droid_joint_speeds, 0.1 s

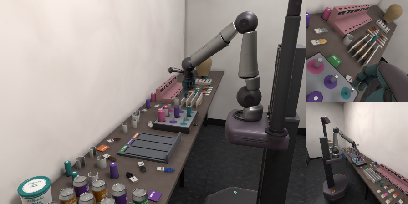R joints -2 7 -14 120 -47 48 97, 413 -171 185, 0 -1 -100, 20 -98 1, 45, tips 15 17 124, 23 77 125, 7 77 125, -10 41 66, -22 39 59. Torso joints 562. Base. Camera 104 1250 642, 33 -89 -33, -94 -34 -3

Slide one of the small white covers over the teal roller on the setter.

[0.06, -0.11, 0.06, -0.13, 0.29, -0.24, -0.93, 0.53, 0.000, 0.000, 0.000, 0.000, 0.000, 0.000, 0.000, 0.000, 0.000, 0.000, 0.000, 0.000, 0.000, 0.000, 0.000, 0.000, 0.000, 0.000, 0.00]
